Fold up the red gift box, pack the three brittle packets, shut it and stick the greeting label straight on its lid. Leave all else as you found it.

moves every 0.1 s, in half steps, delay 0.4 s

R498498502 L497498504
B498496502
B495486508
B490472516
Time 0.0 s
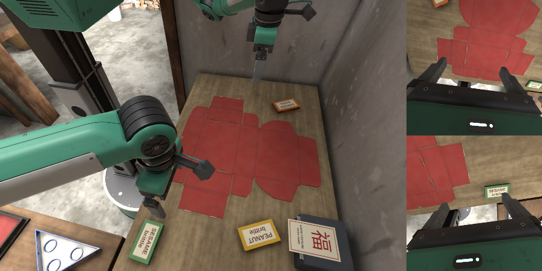C551 R478609298501600500476501403110e392545262 L537587380500600500475500403110e509568461

B486459523
B482449528
B480444531
B481445531
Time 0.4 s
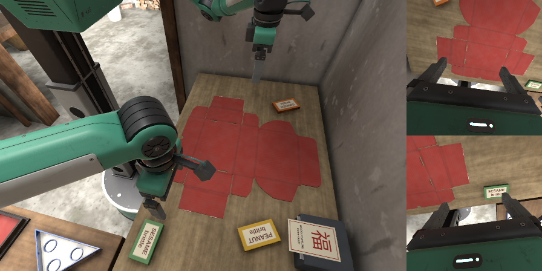C551 R478609296500600500478500402110e392545256 L535587379499600499477499403110e505568459

B483449529
L505500509 B485456525
B489468519
B493482511
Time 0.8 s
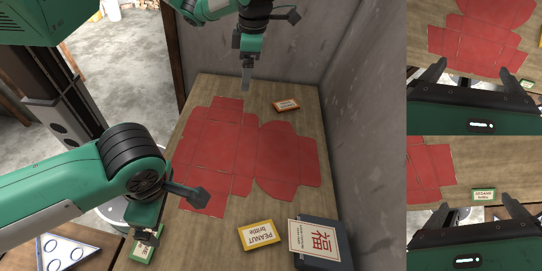C551 R474609281501600501487501401110e394545236 L524587369500600500486500401110e488568448

R499496508
hold
hold
hold
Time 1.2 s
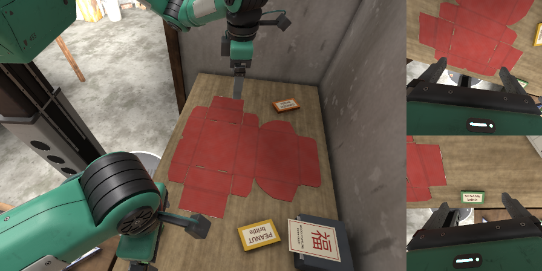C551 R474609273501600501493501400110e397546224 L519587363500600500492500400110e478568440

hold
hold
hold
hold
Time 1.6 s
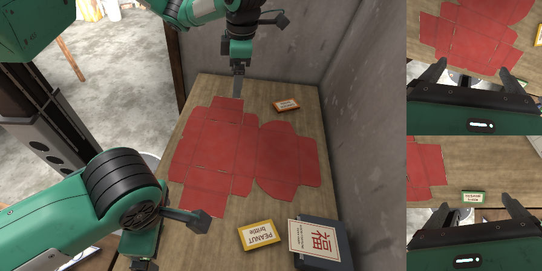C551 R475609275501600500493500400110e396545224 L519587365500600499492499400110e478568440

hold
hold
L526540500498504486500e514480530
L551576497496506475500e519472549
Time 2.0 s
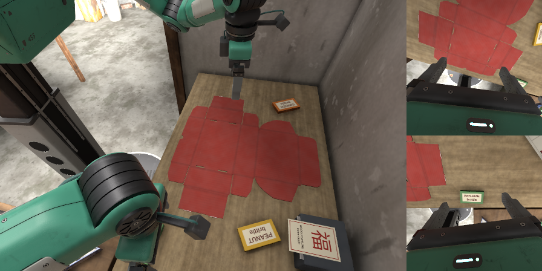C551 R474609274501600501493501400110e396545223 L519587364500600500492500400110e478568440

L542560504497506481500e511482534
hold
L500498502
L496498501500500498500
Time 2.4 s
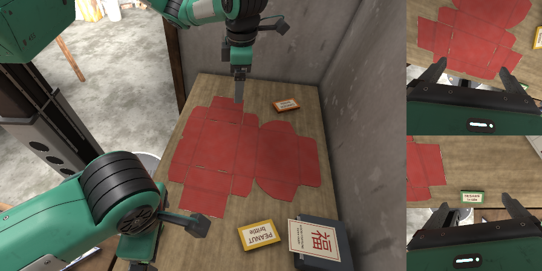C551 R474609274501600501493501400110e396545224 L524595363509600498490499401110e480565446

hold
hold
L499498504
hold
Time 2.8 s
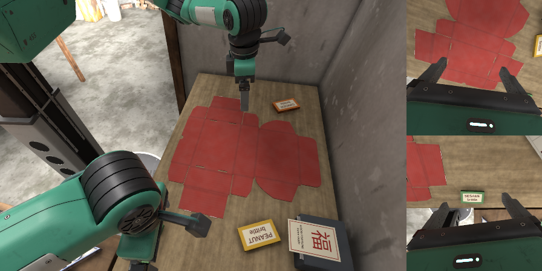C551 R474609274501600501493501400110e396545224 L526598364512599498488499401110e480565447

L497496504
L495496505
hold
hold
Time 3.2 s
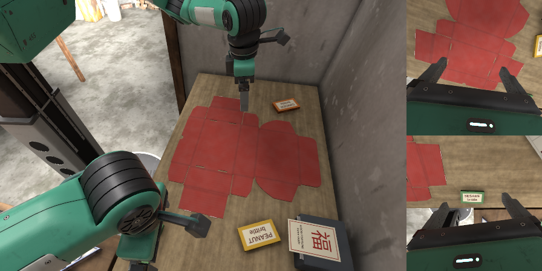C551 R475609274501600501493501400110e396545224 L526598364512599498488499401110e480565447

hold
L528540500498502486500
L557584500494506473500
L569606500495510467500
L571604500495510465500
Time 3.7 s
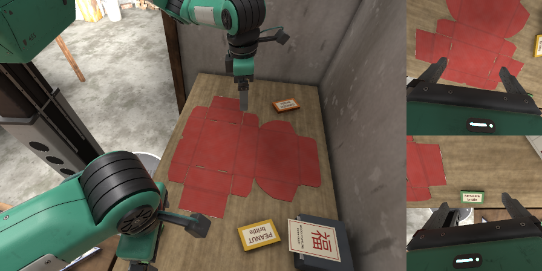C551 R474609274501600501493501400110e396545224 L526598364512599498488499401110e480565447

L571606498493510463500e480524497
L569604498493510463500
L559588500494510469500
L546572501496508475500
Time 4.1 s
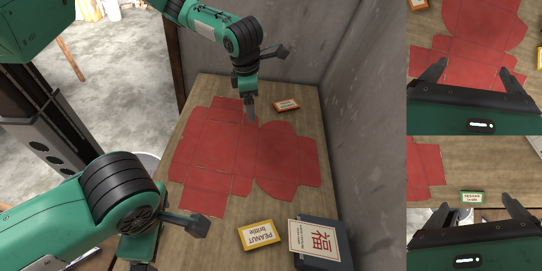C551 R474609274501600501493501400110e396545224 L538615364530595494483499401110e476570449

L526538500496504483500
L508512499
L500498502
hold
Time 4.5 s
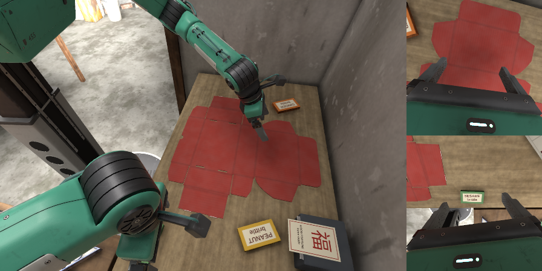C551 R474609274501600501493501400110e396545224 L552636363550586488477500403110e472575446

hold
hold
L498500500
hold
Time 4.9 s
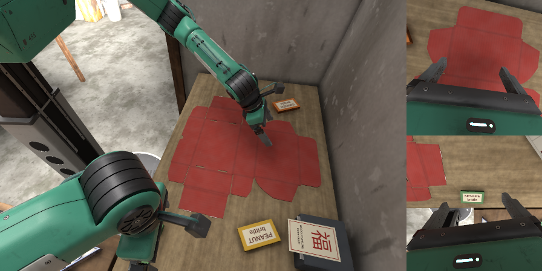C551 R474609274501600501493501400110e396545224 L554639363554583486476500403110e471576446

L498498500
hold
hold
hold
hold
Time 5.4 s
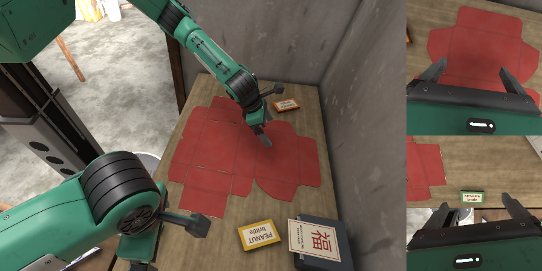C551 R474609274501600501493501400110e396545224 L554639362554583486476500403110e471576445

R501498510502502498500
R503498521508506497500
R507498535515512496500e506508503
R513496548519518495500e510508503
R517492563525522494500e509512505
R521488576531526492500e509514507
R523482590539532494500e511516508
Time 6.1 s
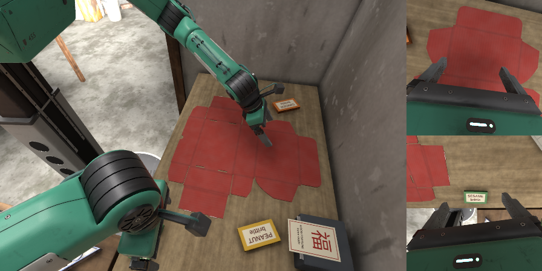C551 R476609278502600507488507401110e396546224 L554639362555583486476500403110e471576445

R526474601547538497500e513516508
R529462607553542500500e513518510
R532448612558546504500e514520512
R533436618565550510500e518520513
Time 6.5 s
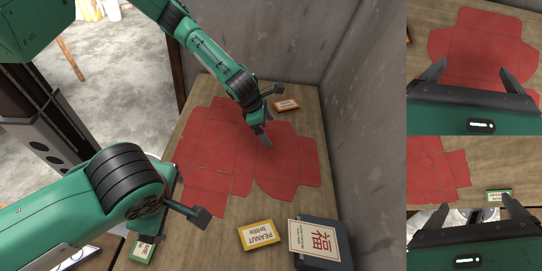C551 R480607293510596528470530409110e398548225 L554639362555583486476500403110e471576445

R536422616572554517500e518520513
R538408611579554526500e520522515
R542394601584554532500e522524517
R544386587589552541500e524524518
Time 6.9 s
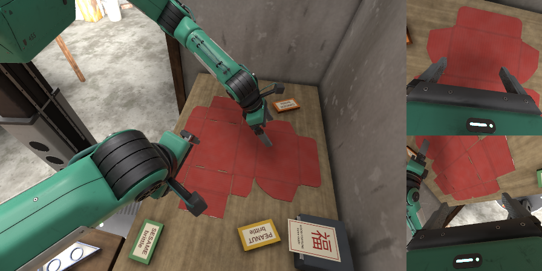C551 R487597317522577560443560444110e401552227 L554639362555583486476500403110e471576445

R546380571594550548500e524524518
R549378556597548555500e525526520
R551378536601544559500e525526522
R552386518606538564500e527526524
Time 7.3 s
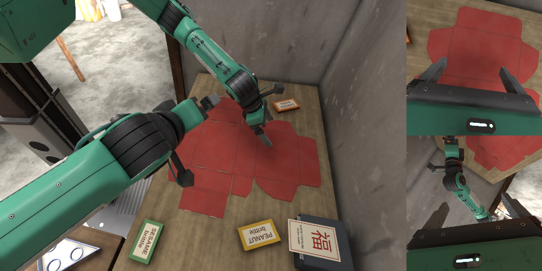C551 R496576338537539584418556510110e406556230 L554639362555583486476500403110e471576445

R555398500609534568500
R557418486611530571500e528530528
R556436474611528569500e528528528
R552458465610526566500e528526528
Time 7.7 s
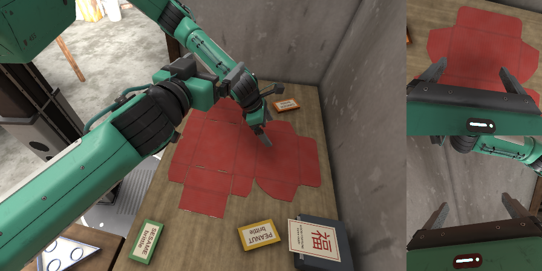C551 R508551345557496582418490557110e411560234 L554639362555583486476500403110e471576445

R548478461608524564500e530522529
R542500460606524562500e530520527
R534518460604524562500e530516527
R523534465599526557500e531514525
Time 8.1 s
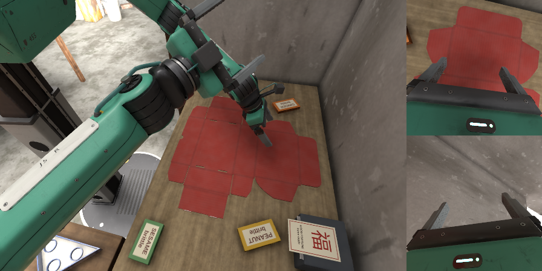C551 R520538339580475554455415528110e417565239 L554639362555583486476500403110e471576445

R515546470592528552500e531512525
R503556476586530549500e529512524
R495560481578530546500e529510524
R486562488569532542500e527508522
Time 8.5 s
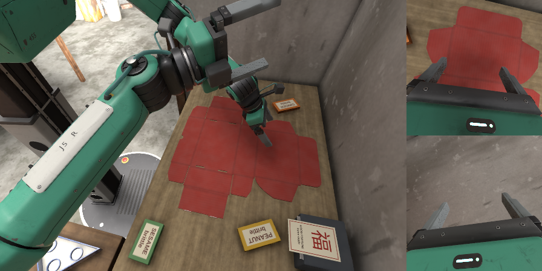C551 R528541331597487521496409459110e423568244 L554639362555583486476500403110e471576445

R477560493563532539500e527506522
R473556494555532536500e525504520
R468552497546532533500e523504520
R466544499538530528500e522502517
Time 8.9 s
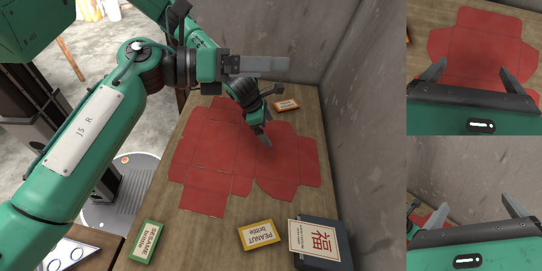C551 R527555326599515499507449414110e429570249 L554639362554583486476500403110e471576445

R467538501531528523500e518502515
R469532502525524520500e516502514
R472526500521522519500e514502512
R474520500516518514500e511502510
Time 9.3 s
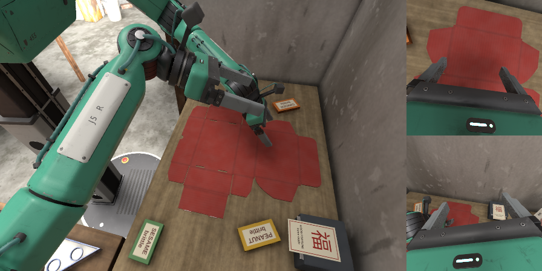C551 R521566325590541487493484402110e433571252 L554639363555583486476500403110e471576445

R480512501511512510500e509500507
R486506502505508507500e507500505
R493502503e505500505
Re502500502
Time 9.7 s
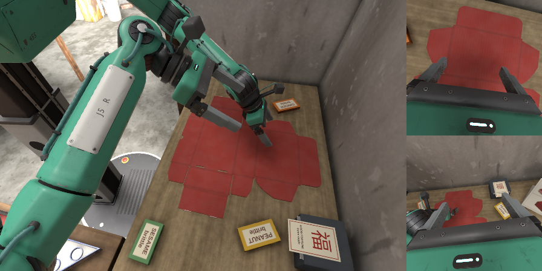C551 R515572325582555481478498402110e435572255 L554639362554583486476500403110e471576445

R498500502500500500500
hold
hold
hold
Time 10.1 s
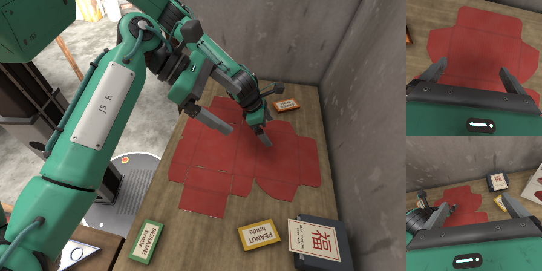C551 R514574325579558479475500403110e436572256 L554639363555583486476500403110e471576445

hold
R495496503
R495494503
hold
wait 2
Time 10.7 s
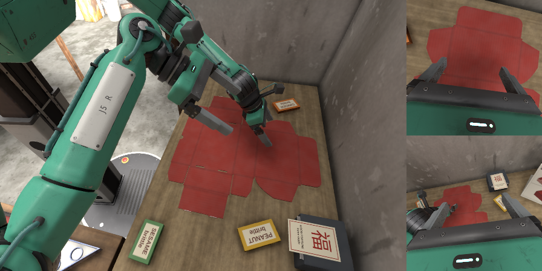C551 R514574325579558479475500403110e436572256 L554639363554583486476500403110e471576445

R510538473500492516463
R522578443499482532500 L500498500
R527596425500478538500e459458433
R525598425502476539500 L498498498
R525598427502476541500
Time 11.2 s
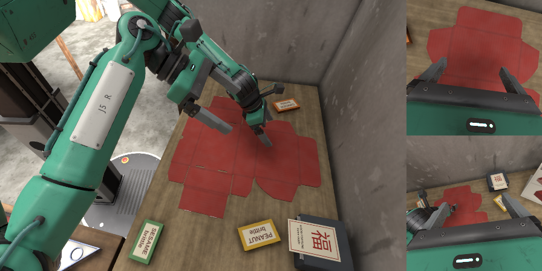C551 R514574325579559480476500403110e434571254 L554639363554583486476500403110e471576445

R526596431500478540500 L497498504500502502500
R526594431500478538500
R526594429500476538500 L499498504500500500500
R526594429498476538500
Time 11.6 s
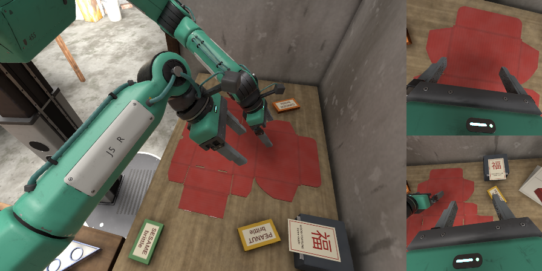C551 R520595309561579492493495400073e427563242 L555639362555583486476500403110e471576445

R524592433498478538500
R520576444499482532500
R515560456500486526500
R507532477500492514500
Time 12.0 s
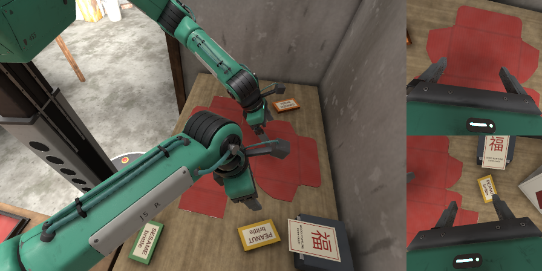C551 R527616293536593501511496401073e430560242 L555639362554583486475500403110e471576445

hold
R496498501
R496496501498500500500
hold
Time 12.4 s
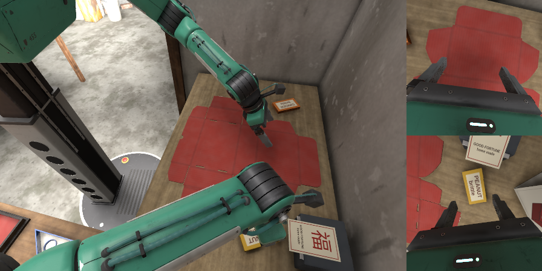C551 R531632282514599504524501403073e437561247 L555639362554583486475500403110e471576445

R500498502
hold
L498496500e486516486
Le467536475
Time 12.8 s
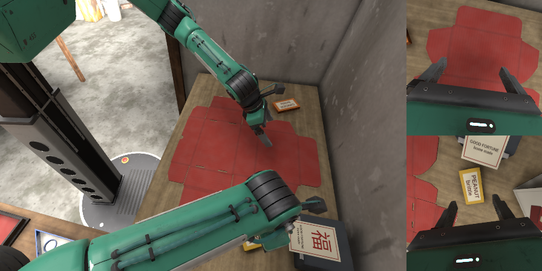C551 R531632281514599504525500403073e437561247 L554639362554583486475500403110e471576445

Le458544468
Le457540463
L498500502e455536459
Le456532455
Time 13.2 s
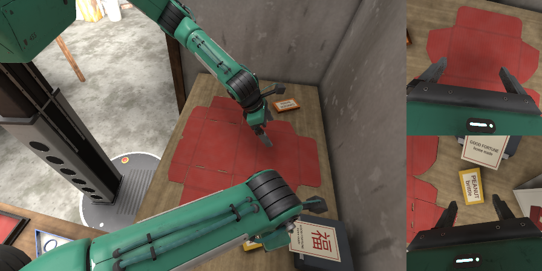C551 R531632281513599504525500403073e437561247 L555639362554583486475500403110e468579443

Le457528451
Le457524447
Le459520446
L496498501e462516444
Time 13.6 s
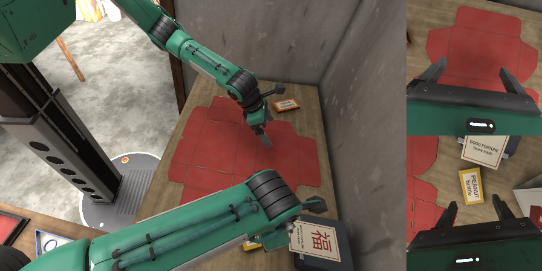C551 R531632281514599504525500403073e437561247 L555639362554583486475500403110e458588435

Le474508456
hold
hold
R503534507
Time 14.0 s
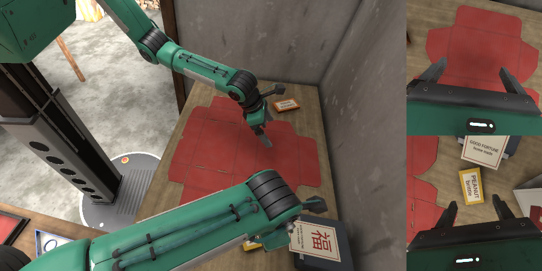C551 R531632281513599504525500403073e438561247 L555639362554583486475500403110e449593425

R508572511
R510594514500502500500
R510588512e522530546
R503574508e519522539
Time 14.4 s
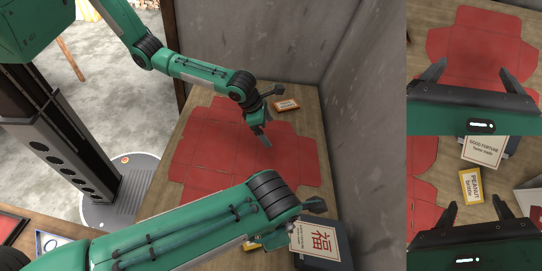C551 R531633281514599504525500403073e438562248 L554639362554583486475500403110e447593422

R499552504498500498497
R498526502
R498506502500500500497
R498504502
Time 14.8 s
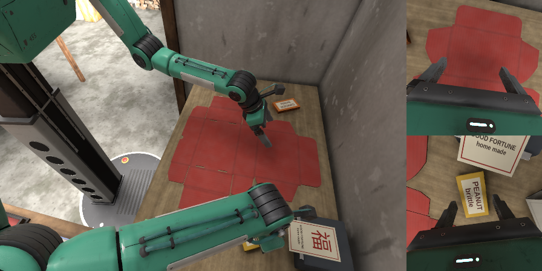C551 R534652284513599504524501403073e442569257 L555639362554583486475500403110e447593422

R498504500500500500497
hold
R498504502500500500497
hold
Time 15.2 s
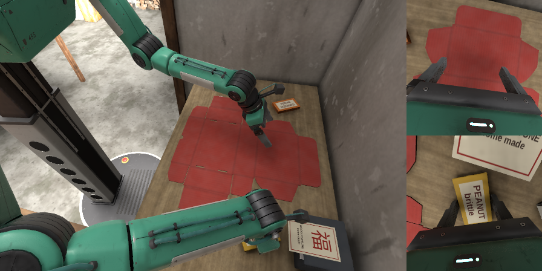C551 R534657284514599504524500403067e442570259 L554639362554583486475500403110e447593422

R498504502500500500497
hold
R498504502500500500497
hold
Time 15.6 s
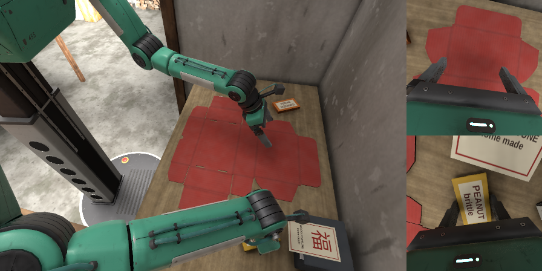C551 R534657284514599504524500403062e442570259 L554639362554583486475500403110e447593422

R498500502
R496474501
R486450502500504500500
R451448501500518498500
R409466501500534500500
R385484497500544500500
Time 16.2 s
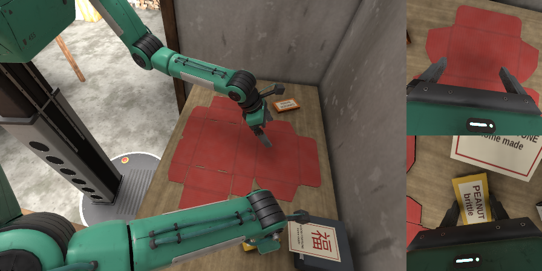C551 R534657284513599503524500403060e441569258 L554639362554583486475500403110e447593422

R381494497500548500500
R383500499502546500500e423492457
R389500500502544500500
R401500500500538502500
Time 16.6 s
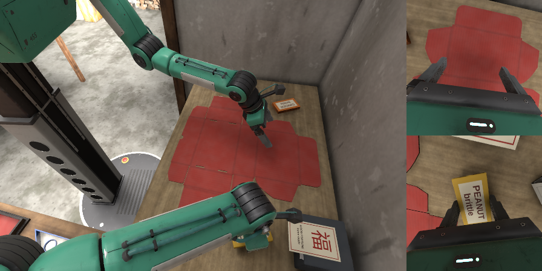C551 R521648283514599501507500400060e428568246 L554639362554583486475500403110e447593422

R419498500500532502500
R454498499500518500500
R484498500500506500500
R498498502
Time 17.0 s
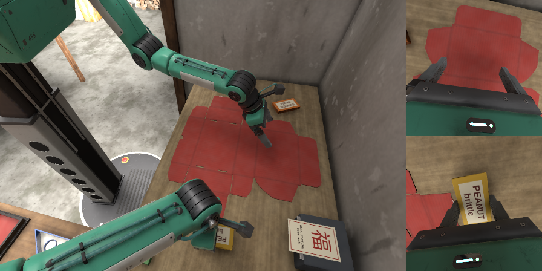C551 R497649282514599496473500404060e412566238 L554639362554583486475500403110e447593422

hold
hold
hold
R498520502
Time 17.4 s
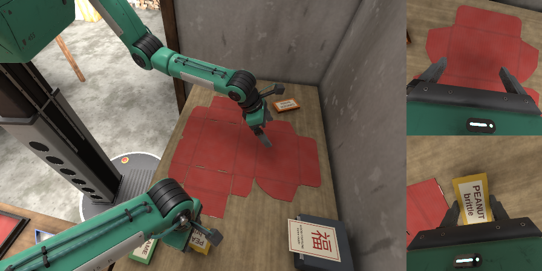C551 R488649282513599495462500407060e408565236 L554639362554583486475500403110e447593422

R498540502
R497542504
R498530502500500500513
R498516502
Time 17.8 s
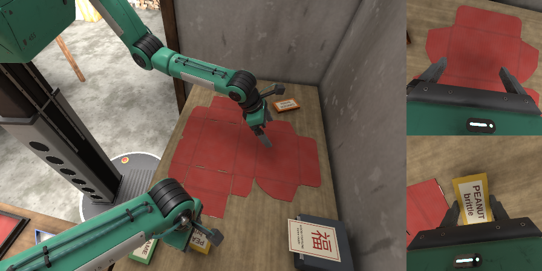C551 R489649282513599495463500407060e408566237 L554639362554583486475500403110e447593422

hold
hold
R496498497
R496470499
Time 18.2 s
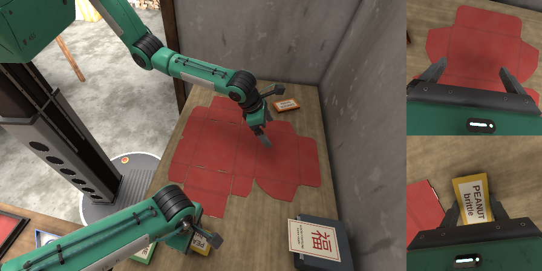C551 R489657283513599495463500407070e408569239 L554639362554583486475500403110e447593422

R500436502500500498497
R524418518501498496500
R550424534501496494497e540492504
R580448546499494492500e561510525
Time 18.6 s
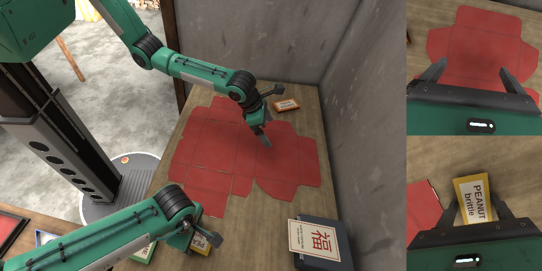C551 R488657282512599495463500407073e408568238 L554639362554583486475500403110e447593422

R599474553499492490497
R607488556500492488500
R607488556498492486497
R605488558498492486500
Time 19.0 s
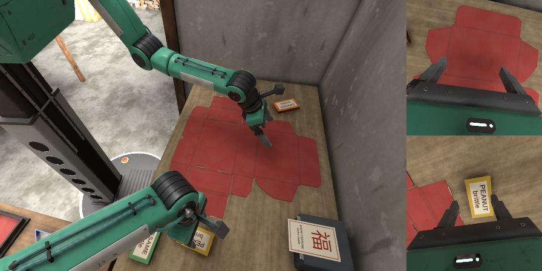C551 R496641286516599495464502407067e414566239 L554639362554583486475500403110e447593422

R605488558500492488500
R603488555500492488500
R601488553500492486500e573500565
R590490547500492488500
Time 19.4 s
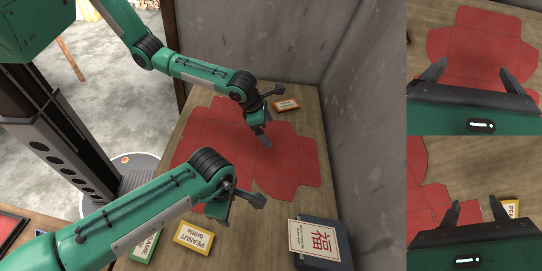C551 R519639298525597496470504405061e430572252 L555639362554583486475500403110e447593422

R571492539499494490500
R539494524
hold
hold
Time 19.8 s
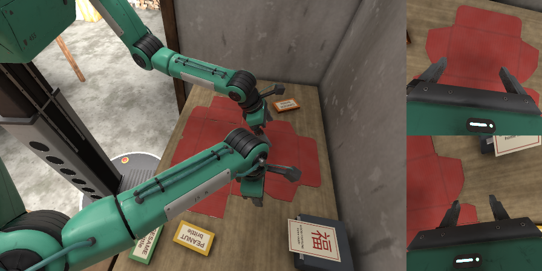C551 R541637309533594498476506403061e445573265 L554639362554583486475500403110e447593422

R498498500
hold
R502504502 L504504503
R512536502 L518530499497500492500
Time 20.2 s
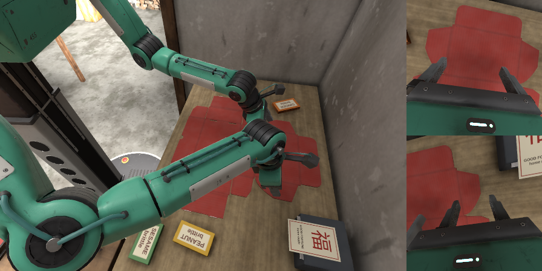C551 R549636313536593499478507403061e448573269 L554639362554583486475500403110e447593422

R522570501502502500500 L535558493496500483500
R524582501504504503500 L542568492497500481500
R522574499504504503500 L539564494496500483500
R512556500 L522560499
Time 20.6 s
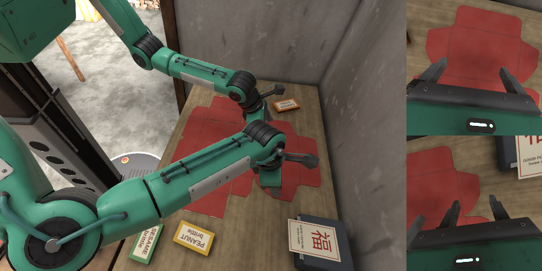C551 R549638313536593499479507403061e449574271 L555640362555582486475500403110e448592422

R502534500 L504552501499500496500
R498516502 L493538505
L493540507
hold
